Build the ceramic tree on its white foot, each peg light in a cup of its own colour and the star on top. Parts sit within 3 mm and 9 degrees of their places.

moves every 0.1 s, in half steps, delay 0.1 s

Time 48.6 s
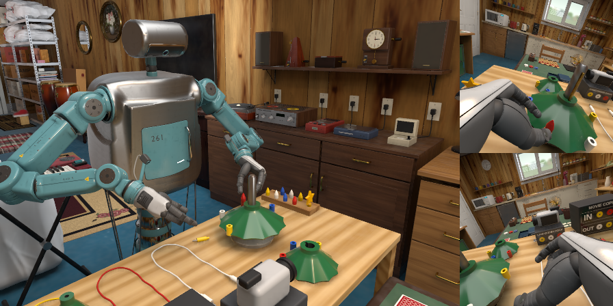C517 R470606449575557533541500409044t515506625i515587626m506544574e351585459 L511609496465557426408496540013t515473625i515433626m506456572e521598612

L562504578499488498500
L566510580499486498500m500500501
L564514582499486498500
L563518583500486497500
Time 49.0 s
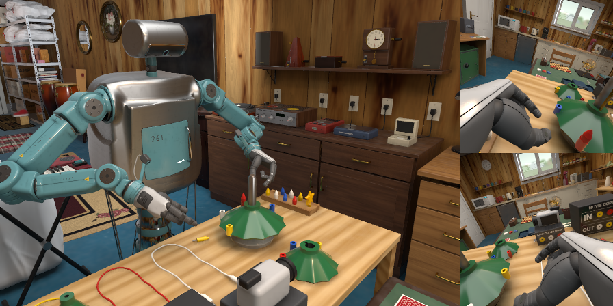C517 R470606449575557533541500409044t515506625i515587626m506544574e351585459 L525608513473557423405497531013t515473625i515434626m506456574e523587630

L561524584500486497500e494426568
L560528582500484497500e492428559
L554530577499486498500
L545528569499488498500
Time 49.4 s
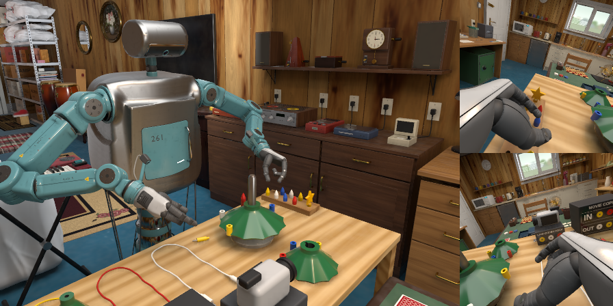C517 R470606449575557533541500409044t515506625i515587626m506544574e351585459 L539613531482557420402499521013t515473625i515434626m506457574e522571646

L534526557502490499500e476482531
L523518540502492499500e474500522
L514512522
L507504510
